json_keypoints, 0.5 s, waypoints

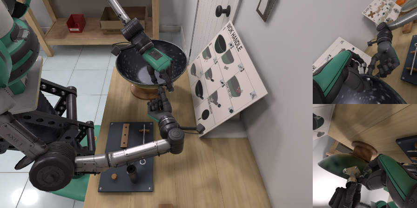R 486 -154 133, 10 90 43, -15 44 -89, 0, tips 18 36 124, 17 56 125, 7 45 63, -10 43 56, -22 42 51. L 499 -153 154, 14 -24 -96, -50 82 -28, 31, tips 15 -15 124, 15 -78 125, 6 -45 63, -10 -43 56, -22 -42 51. Base. Camera 341 -604 646, 17 60 -78, 96 -29 -1
{"right": {"points": [474.2, -261.5, 81.8, 487.6, -158.2, 142.1, 484.7, -149.4, 124.4], "thumb": [18.1, 36.1, 124.4], "index": [17.0, 55.7, 125.3], "middle": [6.8, 45.3, 62.8], "ring": [-9.8, 43.0, 56.2], "little": [-21.9, 41.8, 51.0]}, "left": {"points": [482.2, -124.3, 269.5, 486.0, -132.3, 147.1, 511.4, -174.1, 161.2], "thumb": [15.1, -15.3, 124.0], "index": [15.4, -77.7, 125.2], "middle": [6.1, -44.6, 62.9], "ring": [-10.1, -43.3, 55.9], "little": [-21.8, -41.7, 51.0]}, "base": [0.0, 0.0, 0.000]}

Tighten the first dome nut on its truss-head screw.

{"right": {"points": [475.5, -261.1, 81.0, 489.5, -159.3, 144.4, 485.6, -147.5, 120.7], "thumb": [18.7, 30.7, 124.7], "index": [17.1, 59.6, 125.5], "middle": [6.8, 44.5, 63.4], "ring": [-9.8, 43.0, 57.1], "little": [-21.2, 41.0, 51.5]}, "left": {"points": [482.0, -123.3, 269.1, 489.5, -138.0, 148.9, 507.8, -167.8, 159.2], "thumb": [16.2, -33.2, 121.2], "index": [16.9, -60.7, 122.7], "middle": [6.1, -44.6, 62.8], "ring": [-10.3, -43.5, 55.7], "little": [-21.4, -41.6, 51.0]}}
